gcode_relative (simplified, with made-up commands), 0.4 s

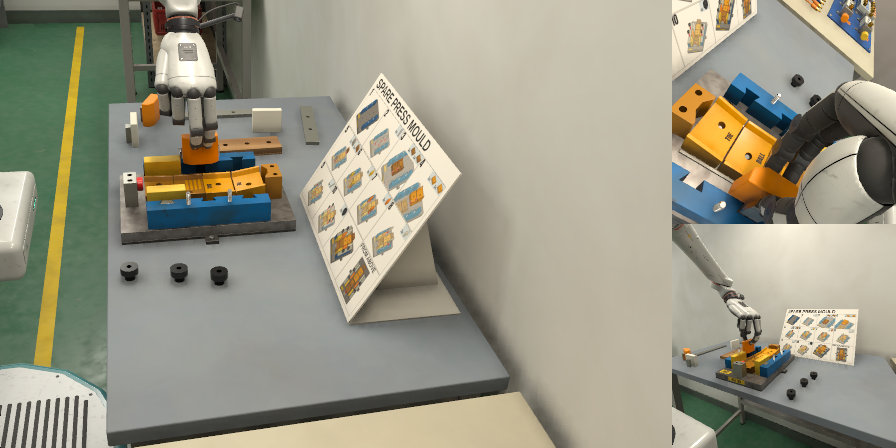R 516 63 130, -1 4 -100, 0 -100 -4, 20, tips 22 43 177, 34 84 177, 9 84 178, -15 61 79, -31 59 72. Base. Camera 409 -1281 750, 24 82 -52, 97 -25 6

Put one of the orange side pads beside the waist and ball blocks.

G91 G1 X1.2 Y-2.2 Z-1.0 A-0.3 B1.1 C0.2 S5.0
M100 (thumb) 1.2 -0.5 -0.5
M100 (middle) -0.2 -1.1 -1.1
